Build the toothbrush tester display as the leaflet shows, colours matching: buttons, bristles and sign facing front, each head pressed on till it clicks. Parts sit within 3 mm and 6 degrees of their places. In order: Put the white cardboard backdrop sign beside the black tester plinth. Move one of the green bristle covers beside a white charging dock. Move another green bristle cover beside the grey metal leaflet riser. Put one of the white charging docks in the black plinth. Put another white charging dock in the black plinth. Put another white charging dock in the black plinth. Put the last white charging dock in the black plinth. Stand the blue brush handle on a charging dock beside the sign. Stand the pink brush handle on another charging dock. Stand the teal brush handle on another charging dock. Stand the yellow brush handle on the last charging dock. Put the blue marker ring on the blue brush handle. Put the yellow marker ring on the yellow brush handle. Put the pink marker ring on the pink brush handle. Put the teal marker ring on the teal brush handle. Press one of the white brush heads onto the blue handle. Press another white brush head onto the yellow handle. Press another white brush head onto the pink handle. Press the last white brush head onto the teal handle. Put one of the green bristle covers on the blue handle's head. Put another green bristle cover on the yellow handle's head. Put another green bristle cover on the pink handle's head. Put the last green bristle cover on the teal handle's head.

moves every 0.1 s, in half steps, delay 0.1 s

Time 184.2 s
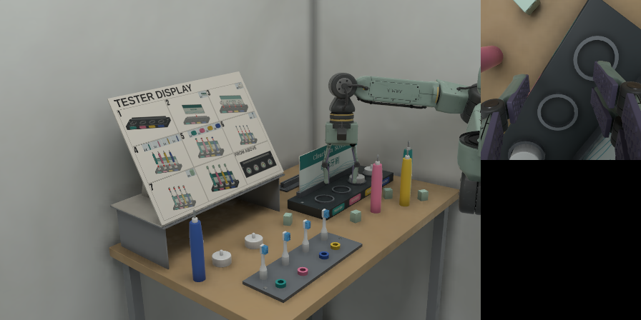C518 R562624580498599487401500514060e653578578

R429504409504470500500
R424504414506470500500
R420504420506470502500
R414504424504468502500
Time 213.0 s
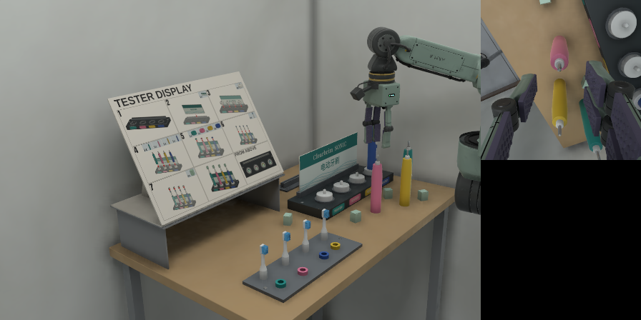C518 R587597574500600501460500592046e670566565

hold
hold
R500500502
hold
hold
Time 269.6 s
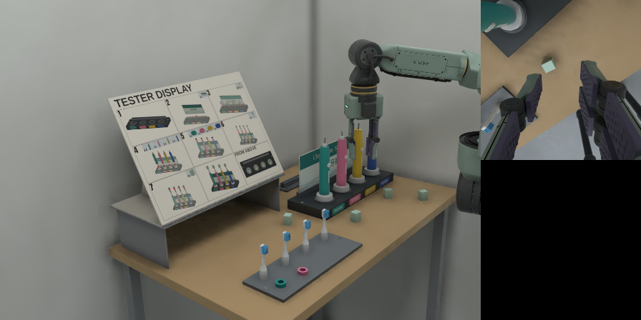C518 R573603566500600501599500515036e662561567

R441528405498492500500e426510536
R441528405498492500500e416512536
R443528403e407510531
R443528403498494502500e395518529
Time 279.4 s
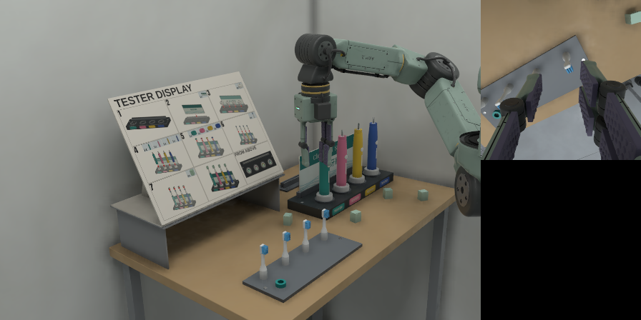C518 R539595534500600500595500531036e616557574

R457520398e397522485
R457520402e405512475
R457520398e406504465
R457522400e404514463
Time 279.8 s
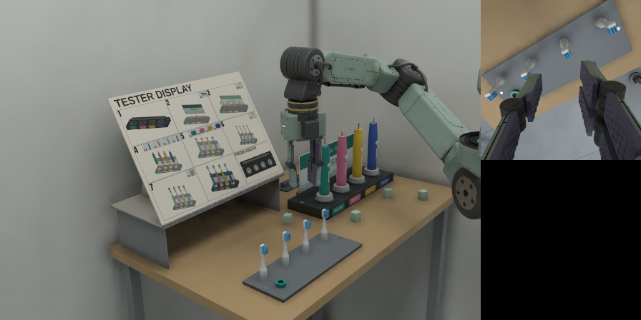C518 R530599513501600500595499531036e596560571

R459528402e406518459
R459540408e418512454
R462554414e432508453
R470572429e444518465
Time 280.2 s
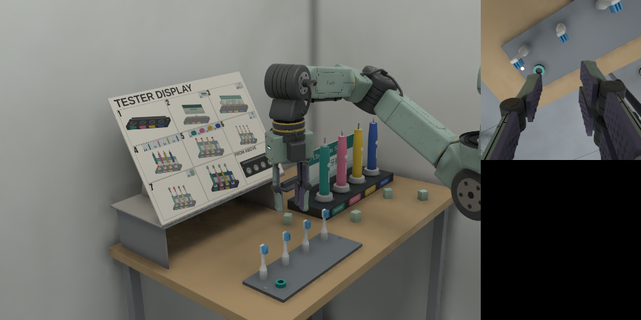C518 R522605493501600500595499531036e577562562

R478588451e457530480
R487596473e472534495
R496590490e484536507
R500568500e493530510
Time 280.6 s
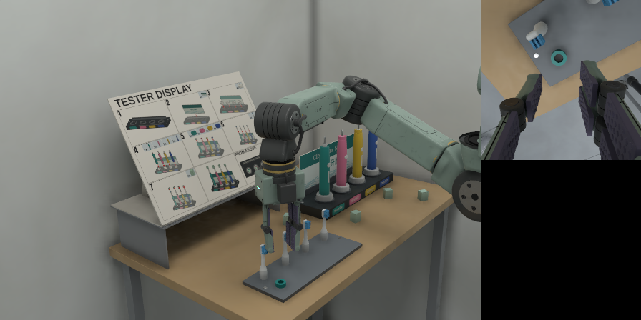C518 R517622481501600500595499531036e566567556

R500546502
R500522502
hold
hold
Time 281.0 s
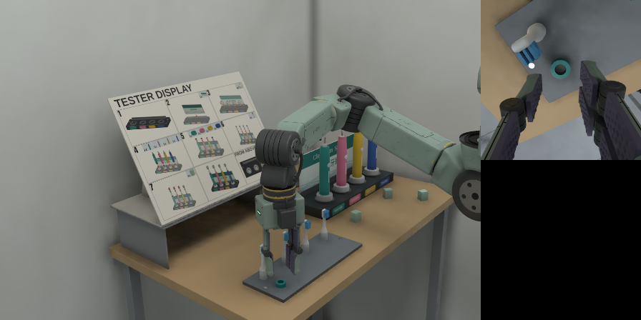C518 R517632481500600500595500531036e565571558

hold
R498518502
R496536502
R498542502
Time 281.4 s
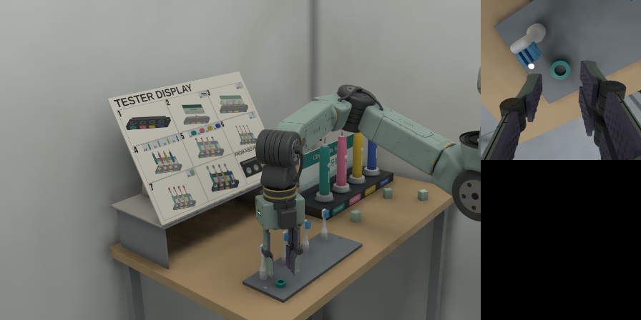C518 R517633481500600500595500531036e565572558

R498530502
R500516500
hold
hold
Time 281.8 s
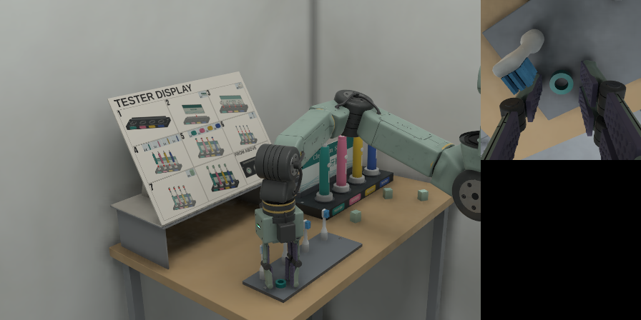C518 R516640482500600500595500531036e564574558

hold
R500500500500500500464
hold
hold
hold
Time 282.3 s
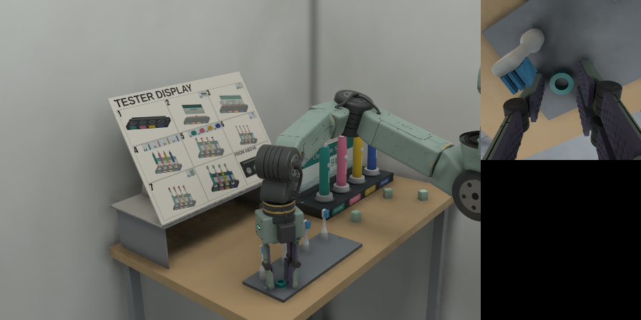C518 R516640482500600500595500531028e564574558

hold
hold
hold
hold
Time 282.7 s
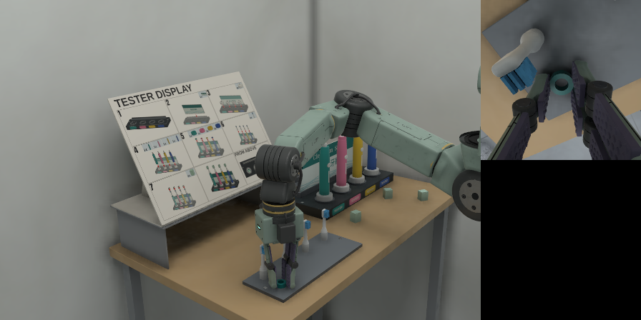C518 R516640482500600500595500531020e564574558

R500486502
R500464502
R500434500
R500408498
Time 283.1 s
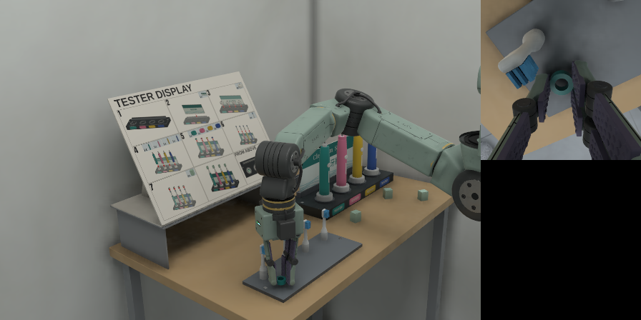C518 R516637482500600500595500531020e565573558

R502394506
R507392520e524462501
R514402539e535472514
R521416563
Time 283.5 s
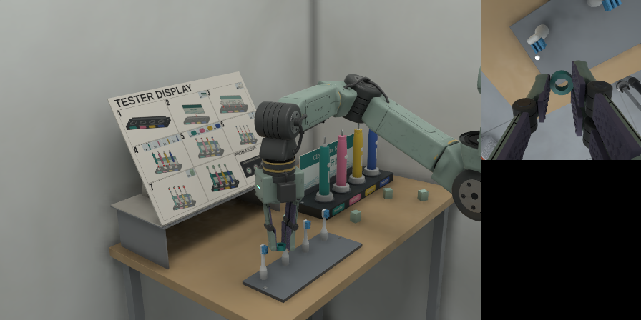C518 R517617483500600500595500531020e569564557

R530436581
R535454594
R535466602
R537474604e572518548
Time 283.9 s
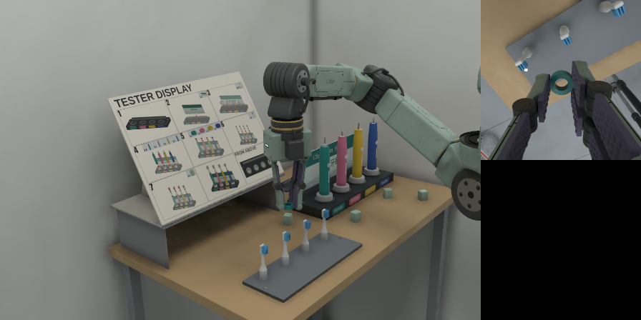C518 R522602499499600500595501531020e581561565

R537478604
R537480604
R537478606
R537478606e579504524
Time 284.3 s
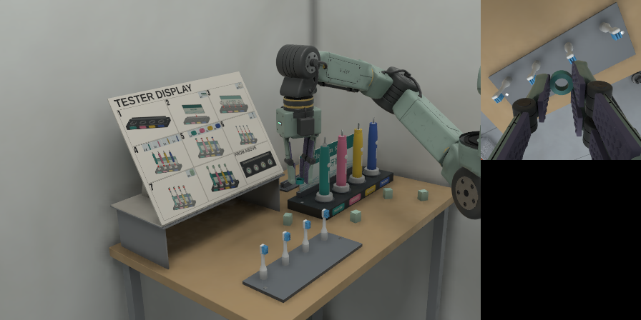C518 R530597520500600499595501531020e597565574

R537478606e585492516
R537478606
R535478602e572492506
R535478602e572486500
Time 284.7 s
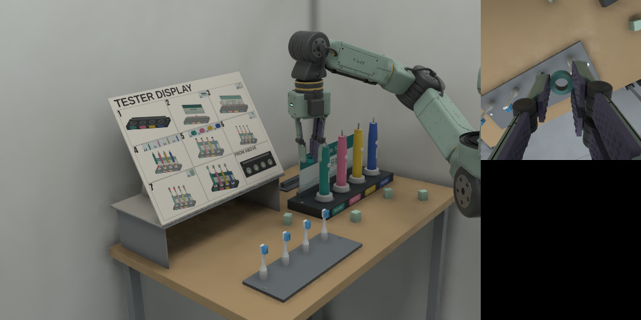C518 R538592541500600499595500531020e613565578

R537476606e564492499
R537478604e558490495
R535482600e554482489
R533486593
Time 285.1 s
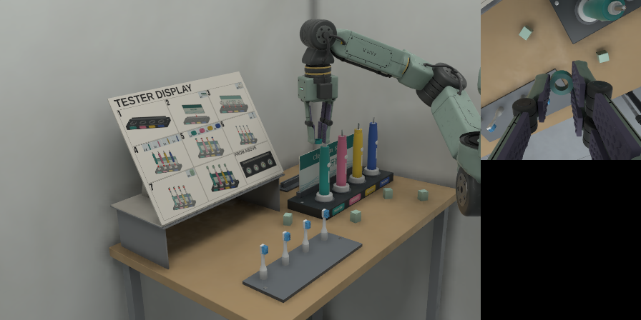C518 R546588563500600499595500531020e627564578

R528496575
R517510553
R507516526
R502510510
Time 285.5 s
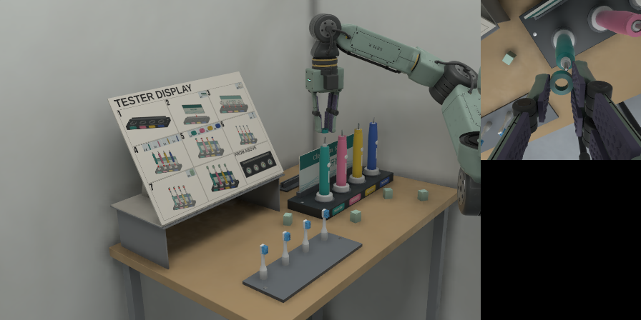C518 R552587578500600499595500531020e633564577

hold
hold
hold
R500506498
R500514498
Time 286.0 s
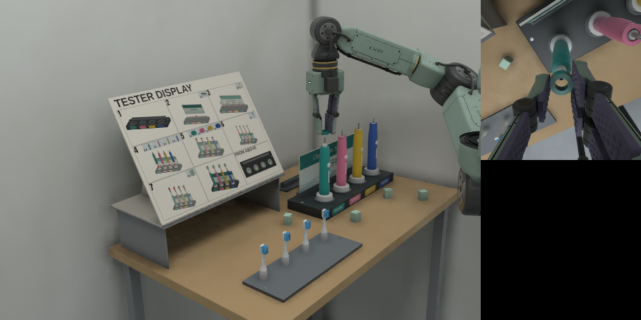C518 R552588580500600500595500531020e634564578

R500518500
R500520500
R500522500
R500526500
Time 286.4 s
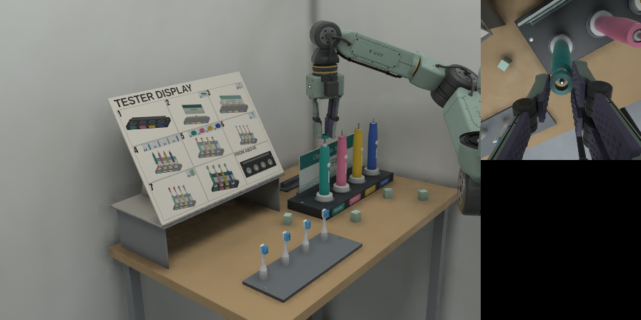C518 R552591579500600500595500531020e635566578

R500524500
R500522500e512498497
R500512500
hold
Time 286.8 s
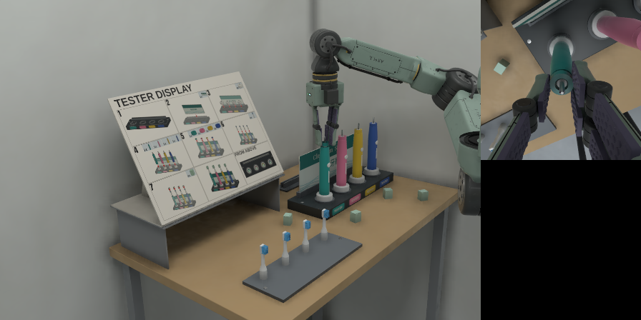C518 R552596579500600500595500531020e636567579

hold
R500502500500500500513
hold
hold
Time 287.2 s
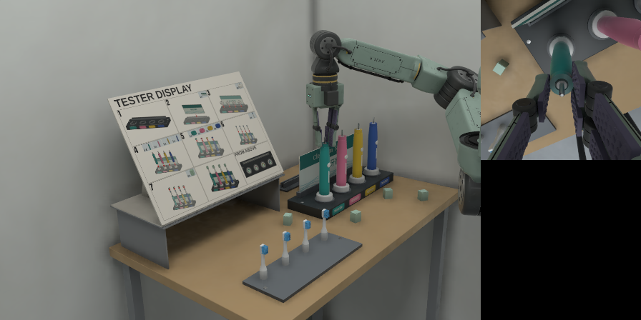C518 R552596579500600500595500531021e637567578

hold
R500496500
R500480500
R500464494500498500500
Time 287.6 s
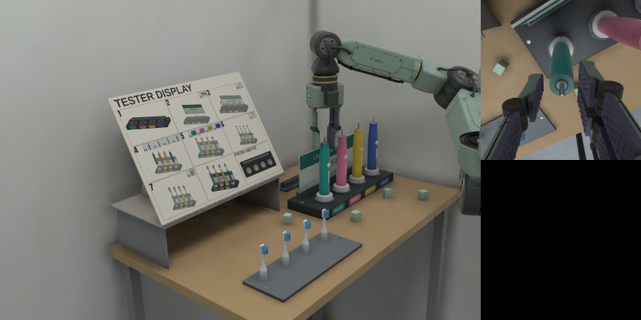C518 R552596579500600500595500531033e637567578

R497454472502490502500
R493458446506480502500
R490484426508470504500
R490516414508466504500
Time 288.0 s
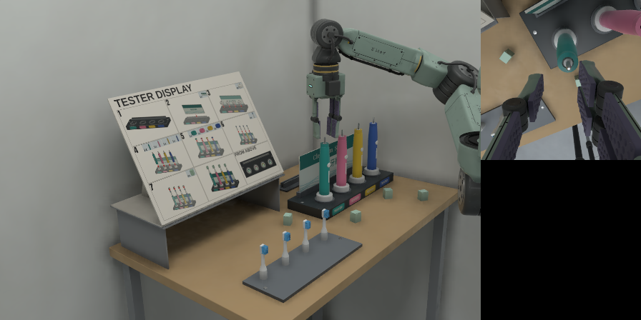C518 R551588574499600502593500537033e635562577

R490538410506466504500
R489544406506464506500
R489546406506464506500
R489548406506466506500
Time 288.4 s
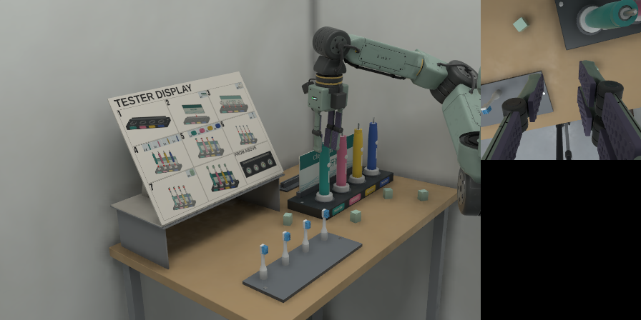C518 R549594556495600507581500559033e633563577

R488554412504468506500e469520512
R488562418504468506500e465526514
R491566436502474506500
R496566454500482504500
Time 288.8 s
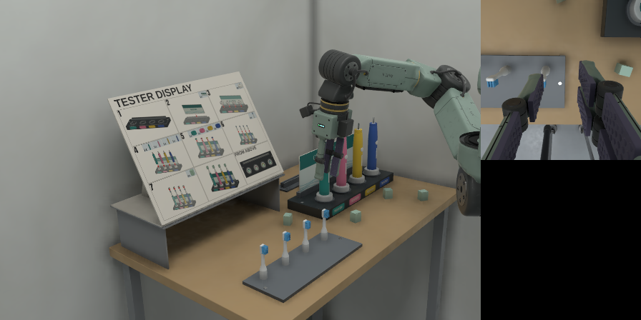C518 R547605538489599511565499576033e627566579

R499556474
R498540490500496502500
R500520498
hold
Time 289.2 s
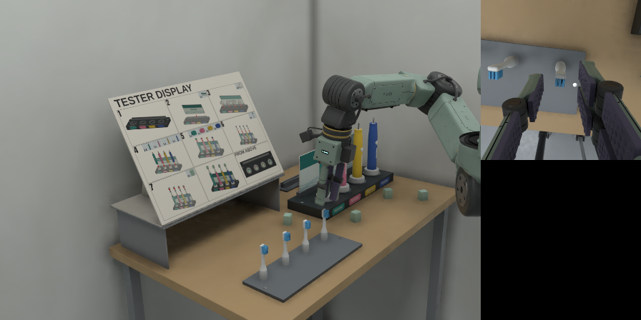C518 R546617531486598511558500582033e624571581

R500500500
hold
hold
hold
R500508500500508500500
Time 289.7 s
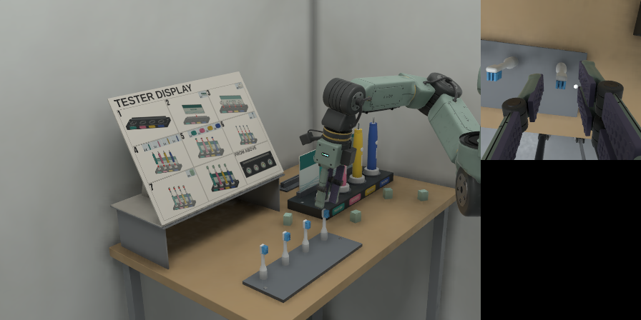C518 R546617531486598510558500582033e624571581

R498520500500516500500
R498546500500518500500
R500570500500512500500
R500580500500506500500
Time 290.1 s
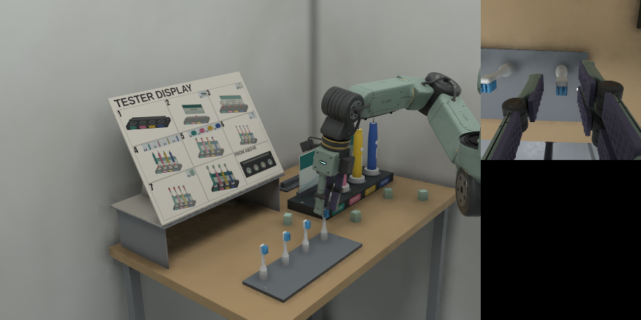C518 R545624531487598512565500576033e623570581

R500574500
R500556500
R502536498
R500518498
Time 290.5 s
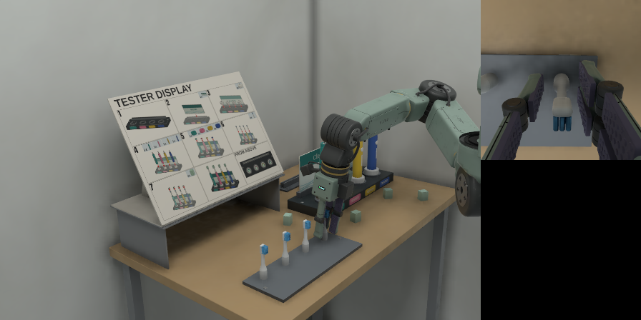C518 R545638531487598512566500575033e622575582

hold
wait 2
R500500502500500500467
hold
R500500500
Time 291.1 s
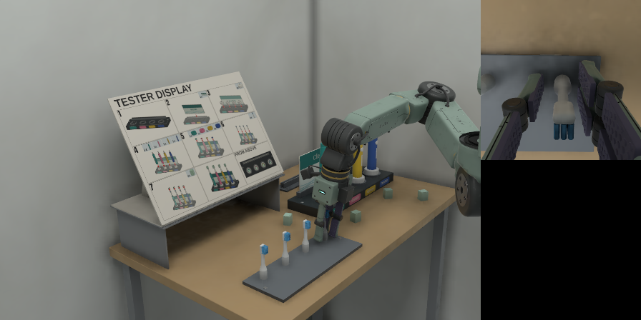C518 R545639531487598512566500575033e622576583

hold
hold
hold
hold
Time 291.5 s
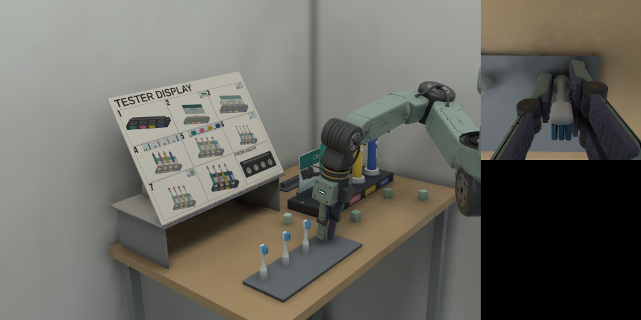C518 R545639531487598512566500575014e622576583

hold
R500488500
R500468500e502496500
R511450511
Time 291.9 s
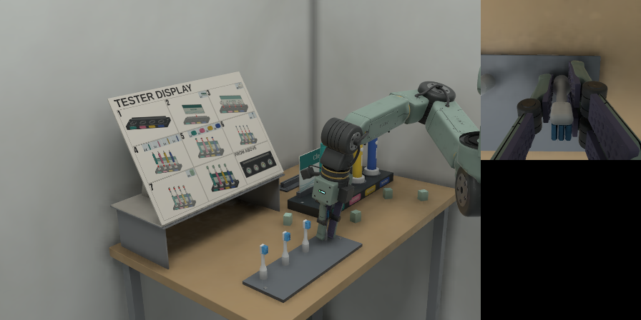C518 R545638531487598512566500575014e622576583

R526442531
R545442554
R557448569
R566454581
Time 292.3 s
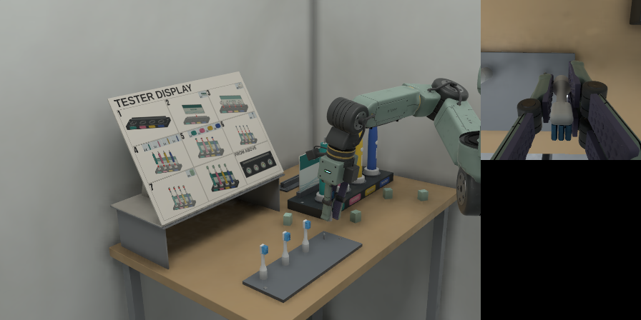C518 R550627537486598512566500575014e632575582

R570454585500502498500
R570454583e605510471
R570454585e602494459
R568454587e592494457
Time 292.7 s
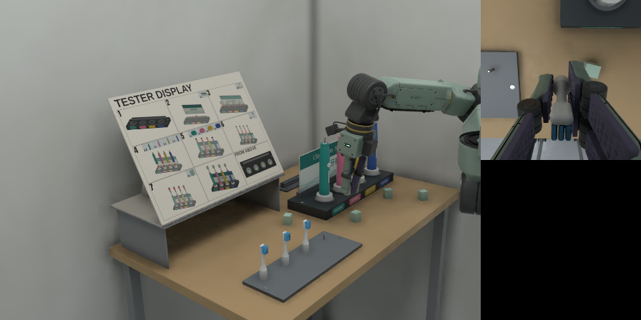C518 R564617553487598511567501574014e654578578

R562454589e580480452
R555454591e562482459
R551454596e548474460
R545452600e532472466
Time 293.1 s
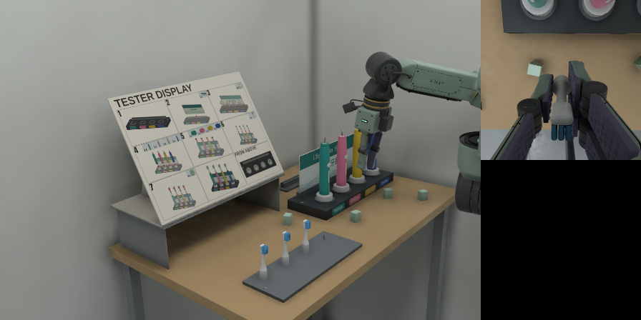C518 R578608571487599511567500574014e671576568

R539454602e515476479
R533452604
R529454603
R525454605
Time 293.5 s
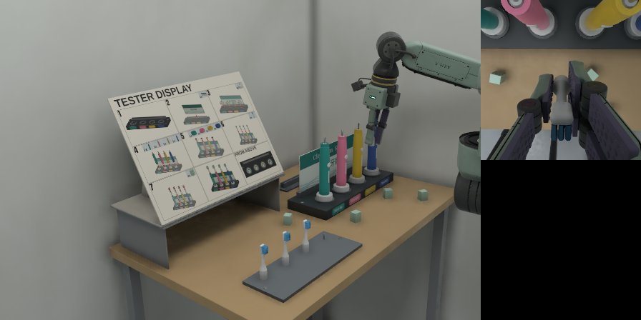C518 R586598592487599511567501574014e675572564

R525454607
R523458607502502500500
R523464599
R518478581
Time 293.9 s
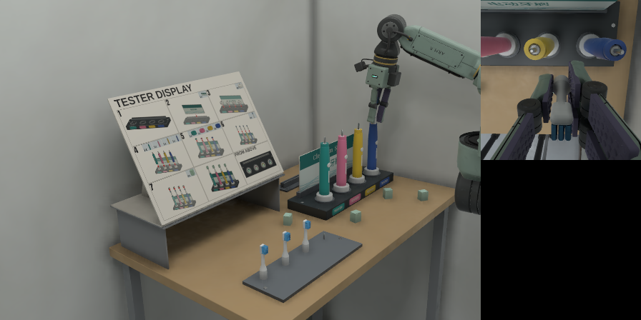C518 R592588613487599511567501574014e670569567

R511498556
R506510532
R501508512
R498502504
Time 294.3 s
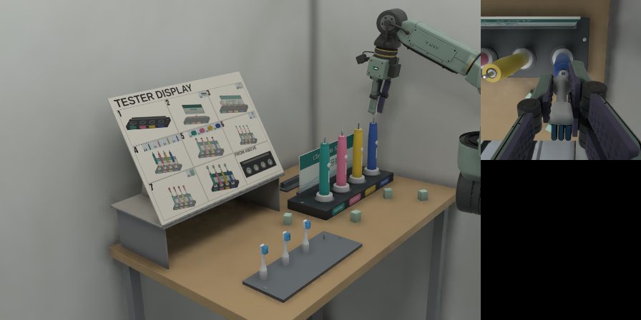C518 R595586626487599511567500574014e666568569

hold
hold
hold
R500506498500498500500
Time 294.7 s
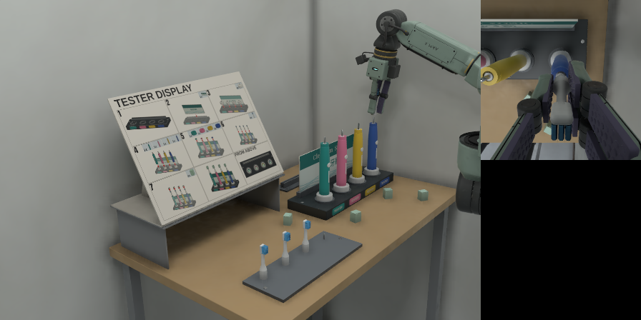C518 R595587626487598512567500574014e665568569

R500510500500496500500
R500516500
R500516500
R500518500
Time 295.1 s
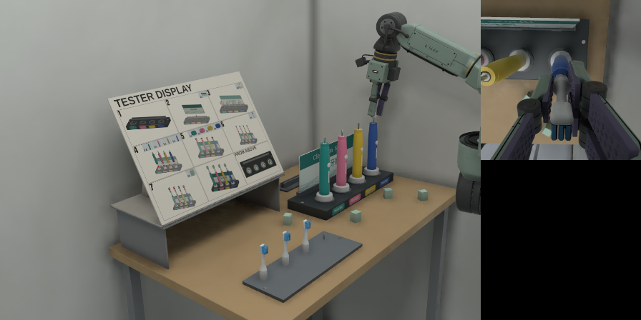C518 R595589626487598512566500575014e666570569

R500516500
R500514500
hold
hold
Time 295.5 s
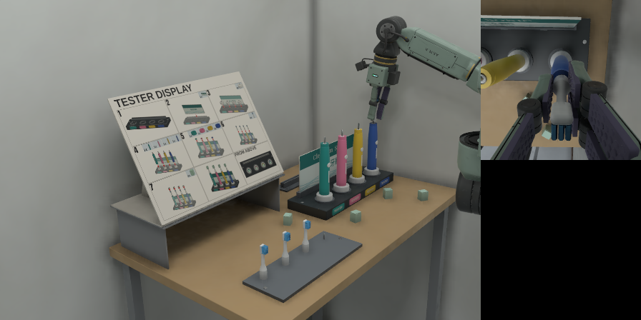C518 R595592626487598512566500575014e667571569

hold
R500508500
R500514500
R500518502
R500522502
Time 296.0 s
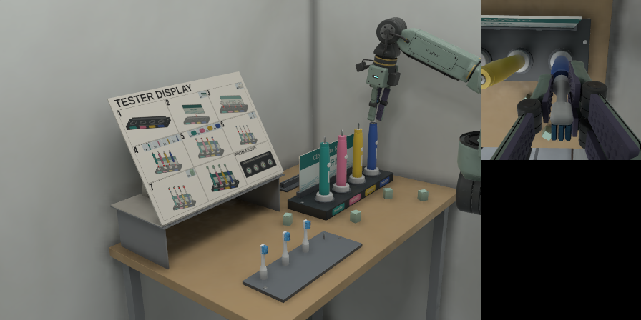C518 R595592626487598512566500575014e667572569

hold
hold
R500506502
R500502502
R500498502
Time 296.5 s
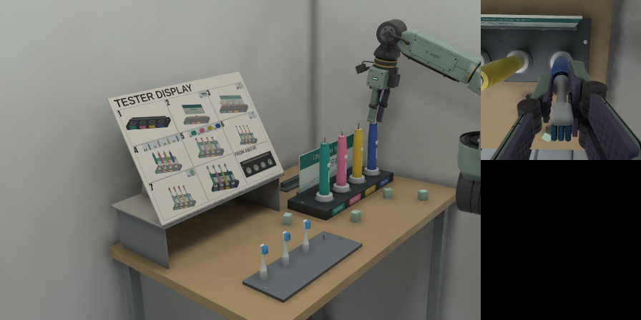C518 R595593626487598512566500575014e668572569

R500496500
R500494500
hold
hold
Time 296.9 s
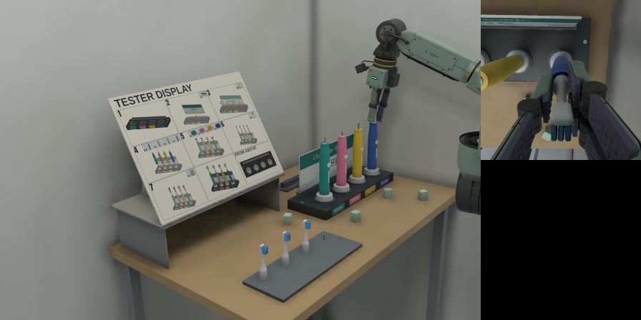C518 R595593626487598511566500575014e667572569

hold
R500504500
R500506500
R500506500
hold
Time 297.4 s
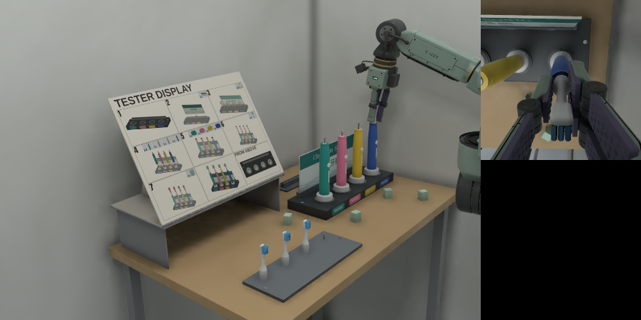C518 R595593626487598512566500575014e668572569

hold
R500502500500500500518
hold
hold
hold
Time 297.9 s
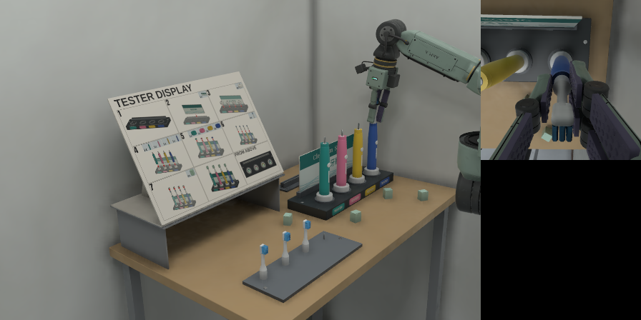C518 R595593626487598512566500575019e668572569

hold
hold
R500490500
R500470500
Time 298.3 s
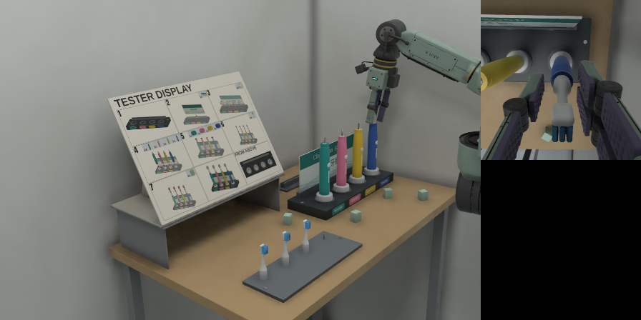C518 R595593626487598512566500575032e668572569

R500442500
R500418500
R493408488
R483412471500498500500e468458496
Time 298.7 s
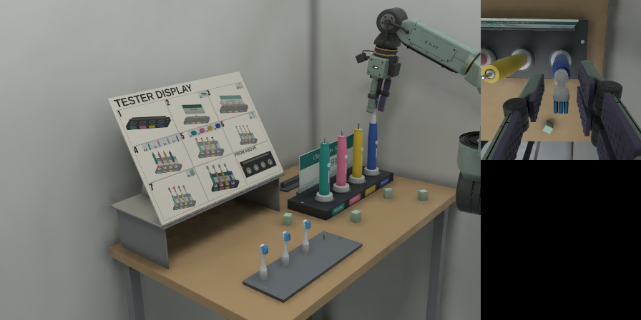C518 R595583626487598512566500575032e664566569

R469446447e482482499
R458490426e500502500
R452524412
R449538408
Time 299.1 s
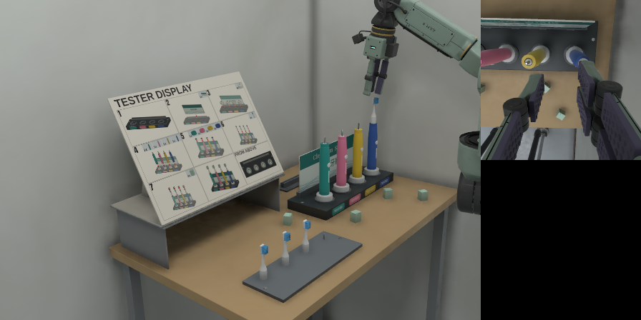C518 R590571616487598512566500576032e660561568

R447542404
R447542404
R447540404
R447540406498498500500
